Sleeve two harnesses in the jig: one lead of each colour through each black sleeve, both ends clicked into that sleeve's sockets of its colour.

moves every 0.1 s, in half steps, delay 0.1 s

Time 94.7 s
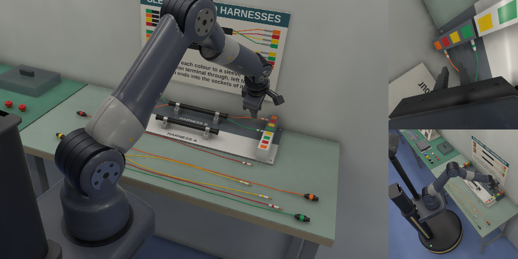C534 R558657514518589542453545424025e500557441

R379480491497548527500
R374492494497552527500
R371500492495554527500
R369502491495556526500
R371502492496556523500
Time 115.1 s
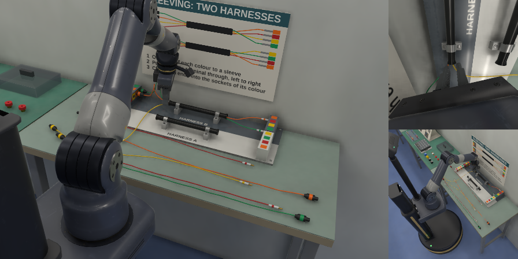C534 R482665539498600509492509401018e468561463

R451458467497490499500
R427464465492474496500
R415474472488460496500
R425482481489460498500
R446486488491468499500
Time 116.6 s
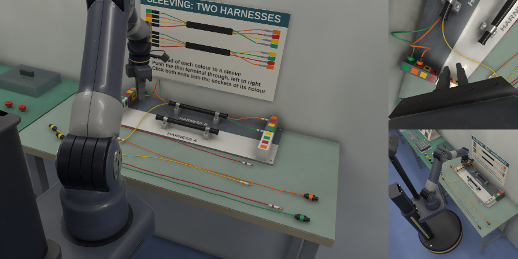C534 R461657528499600499550500413018e457553456

R511520477500432500500
R511520477502434499500
R509526479502444499500
R507536485500456500500
R505544490500470500500
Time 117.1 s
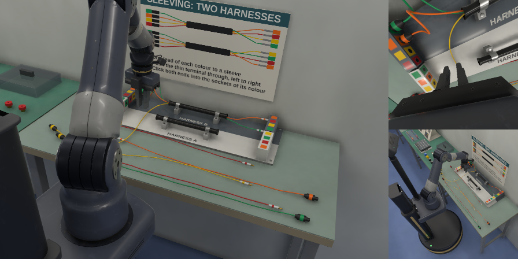C534 R464663522499600500590501457018e458552456

R504546492500486500500
R503532497500496500500
R501518497
R499506498
R499502498502500499482
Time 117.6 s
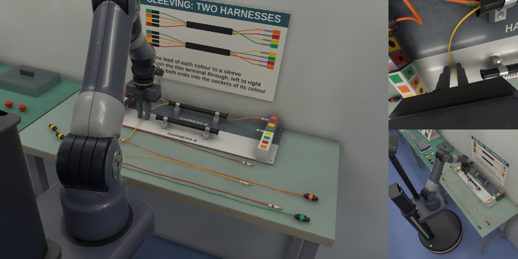C534 R464673521499600499596501471018e459556460

hold
R499502498501500502500
hold
hold
hold
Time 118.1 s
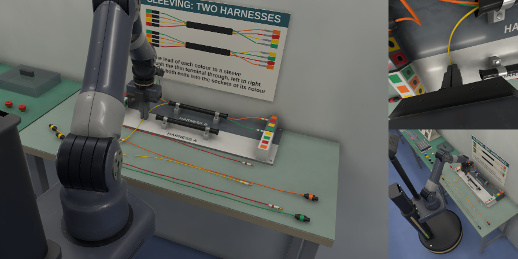C534 R465673521499600500596501471001e459556460

hold
hold
R496494501500510500500
R491486505498522501500
R485474512498538501500
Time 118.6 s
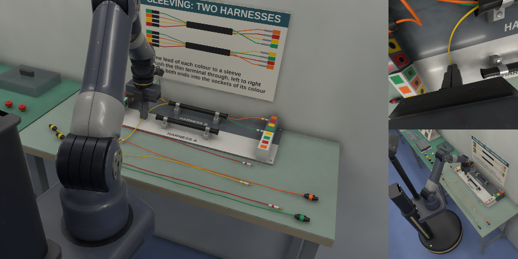C534 R464672521500600499594500466000e459556460

R479470518498554501500
R476472522497564503500
R475476524497568503500
R480482527497566503500
R487488528498562505500
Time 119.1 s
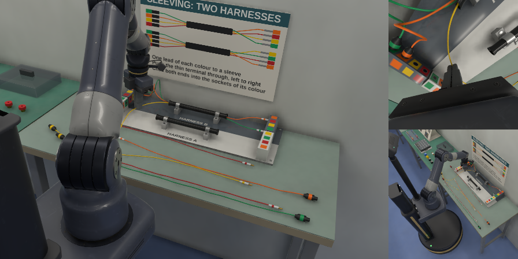C534 R458666527497600497563499422000e456556460

R506496528500548504500
R526498524501532502500
R544500522500520500500
R558502519500514500500
R562502517500518500500
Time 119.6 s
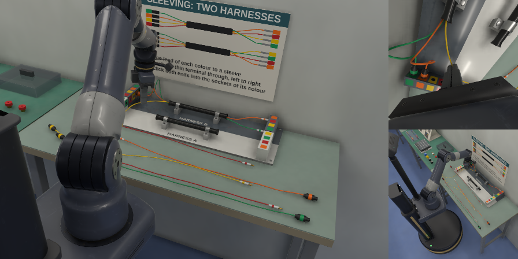C534 R464665535495600498533499405000e459560464

R561500514502524499500
R559500510507532497500
R558502506512536498500
R542500504512528498500
R526498501509520497518
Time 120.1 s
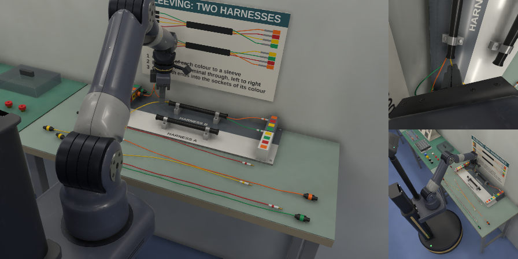C534 R480666538496600504506505400000e467563465

R510498498506510498500
R504498499
hold
R501496497
R498488494
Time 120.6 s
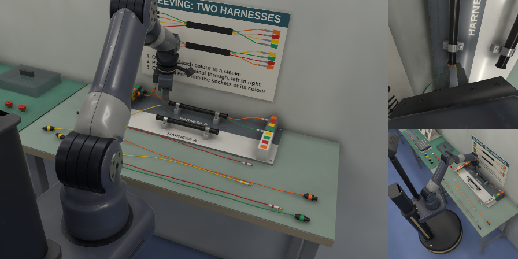C534 R482666539497600508500508400019e468562464

R492478490
R473466478500496500500
R450458468497490499500
R424460467492478496500
R412470471488468496500
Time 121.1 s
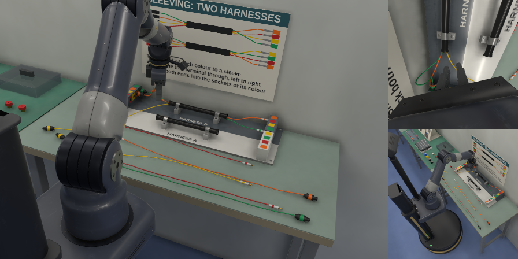C534 R474658534498600506506507400019e465556459

R428482480490470497500
R451488488493478498500
R476494494496488500500
hold
hold
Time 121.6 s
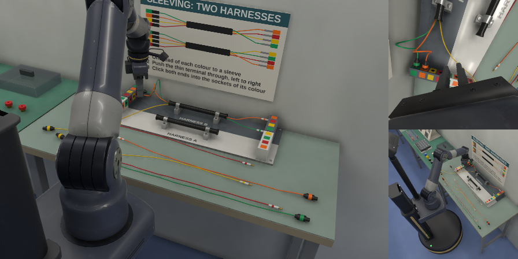C534 R460655530500600499526499403019e456553457

hold
R505510502500494500500
R510526505500488500500
R514546508501484502500
R515560507503484501500
R512560504502488499500
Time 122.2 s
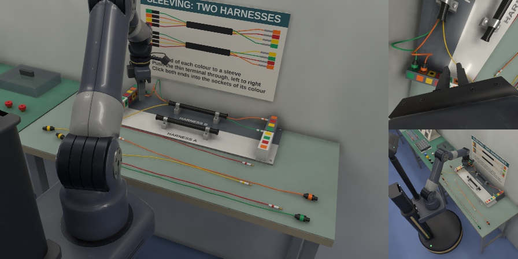C534 R461661532499600499533499406019e457556460

R507552502500492500500
R503534501
R502518499
R501504497
hold
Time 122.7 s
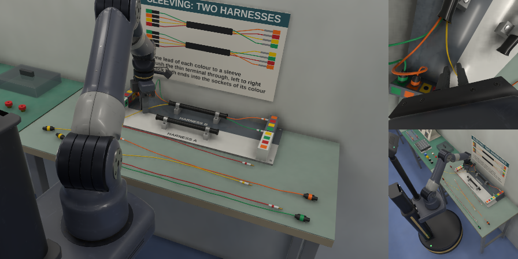C534 R463673533499600499539500408019e459562466

hold
R499498498502500499482
hold
R501498497500500500500
R501498497
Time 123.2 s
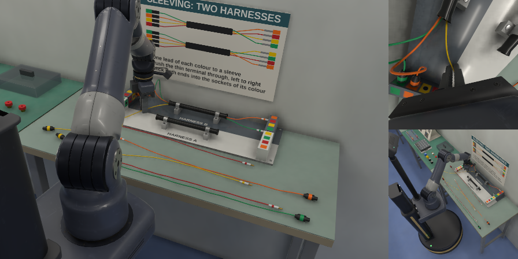C534 R463673533499600500539500408003e458562466

hold
hold
R500488500499502503500
R501478504499504503500
R512470508500508504500
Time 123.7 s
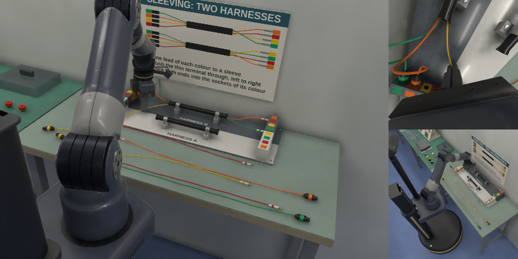C534 R463671533498600499538500408001e459562466

R521468511498512505500
R537478514498518505500
R548492514501522502500
R556498513504528500500
R553500510508530499500
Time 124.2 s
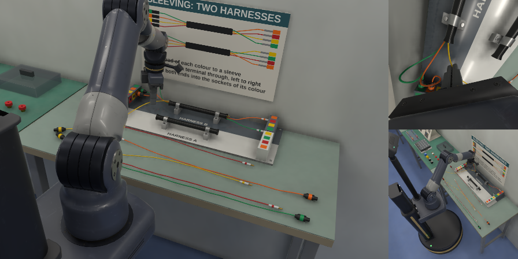C534 R472666537495600499523500403001e463563466

R543502505508524499500
R526500501507516497500
R513498500506510498500
hold
hold
